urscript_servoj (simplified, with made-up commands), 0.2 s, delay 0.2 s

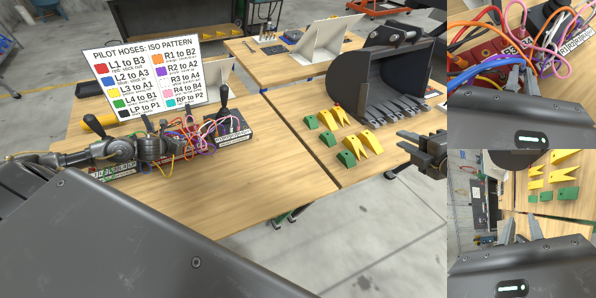R joints 79 65 -88 116 -20 -28 -21, 634 -302 306, 83 35 -44, -20 -56 -81, 27. L joints -3 61 -24 122 -16 -49 -105, 482 405 94, 75 1 -67, 1 -100 -1, 13. Torso joints 806. Base. Head 25 53. Camera 117 32 694, 54 25 -80, 42 -91 0
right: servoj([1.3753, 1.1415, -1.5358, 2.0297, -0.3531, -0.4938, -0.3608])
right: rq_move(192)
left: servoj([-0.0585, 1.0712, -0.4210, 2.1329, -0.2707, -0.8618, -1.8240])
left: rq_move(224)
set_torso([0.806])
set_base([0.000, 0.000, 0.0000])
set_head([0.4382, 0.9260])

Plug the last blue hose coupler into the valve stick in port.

right: servoj([1.3752, 1.1429, -1.5355, 2.0321, -0.3526, -0.4950, -0.3609])
left: servoj([0.0222, 1.0235, -0.4388, 2.0789, -0.3277, -0.8628, -1.8228])
left: rq_move(254)
set_head([0.4371, 0.9260])
